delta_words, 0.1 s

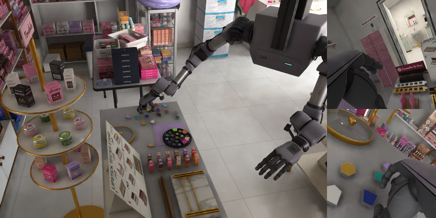R -110 1079 1465, 0 100 0, -99 0 -15, 18, tips 16 23 109, 23 69 109, 5 43 74, -11 40 66, -27 38 60. L 382 790 729, -53 84 -13, 64 49 59, 96, tips 15 12 123, 26 -105 124, 5 -106 125, -16 -106 122, -40 -102 103. Base. Camera 1102, 0 58 81, 100 0 0

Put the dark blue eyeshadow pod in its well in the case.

R right 3 down 8 near 6 cw 1 close 1t500500500i500499500m500500500r500500499l500500500 B500500500
